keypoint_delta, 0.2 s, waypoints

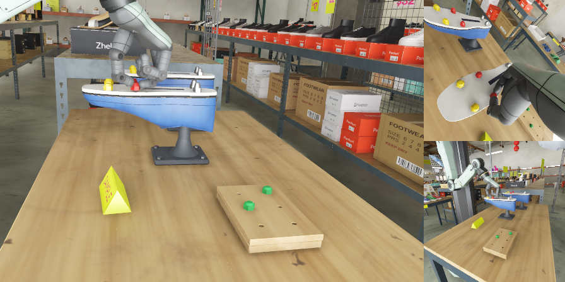R -144 135 778, -12 99 -9, 78 15 60, 3, tips 22 40 129, 24 72 131, 8 52 87, -14 49 78. Base. Camera 297, 2 29 96, 100 -6 0

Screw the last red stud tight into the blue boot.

R499500485494501543494499509t501509495i502488494m500500491r500501493 B500500500
